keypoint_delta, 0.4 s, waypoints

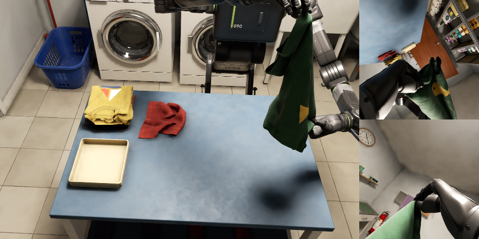R 298 389 721, 56 36 -74, 24 -93 -26, 0, tips 15 42 125, 22 53 126, 5 52 126, -12 47 121, -28 49 109. L 422 762 714, -67 -71 -22, 72 -69 8, 0, tips 15 -42 125, 22 -53 126, 3 -48 125, -13 -48 122, -28 -48 109. Base. Camera 1034, 1 73 69, 100 -2 0

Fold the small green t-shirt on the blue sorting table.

R478508501498504501499504500t507546470i497471485m499486492r500500500l500501500 L517485489488504527492504517t507454470i496530484m502512493r500500500l500500500 B500500500
